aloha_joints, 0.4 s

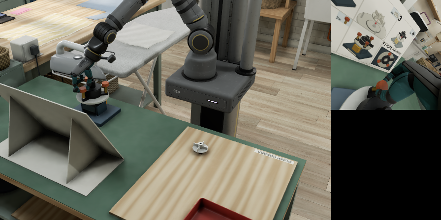R joints 71 24 40 108 -37 20 25, 463 -278 135, -2 -1 -100, 84 -54 -1, 10, tips 14 24 104, 12 55 105, 6 38 53. Torso joints 576. Base. Camera 1377 569 811, -74 -41 -53, -49 87 1
[1.235, 0.416, 0.692, 1.878, -0.646, 0.351, 0.436, 0.13, 0.014, 0.024, 0.104, 0.012, 0.055, 0.105, 0.006, 0.038, 0.053, 0.576, 0.000, 0.000, 0.000]

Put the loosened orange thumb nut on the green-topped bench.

[1.634, 1.036, 1.301, 1.533, -0.543, 0.864, -0.824, 0.00, 0.014, 0.036, 0.100, 0.015, 0.040, 0.101, 0.006, 0.038, 0.053, 0.575, 0.000, 0.000, 0.000]
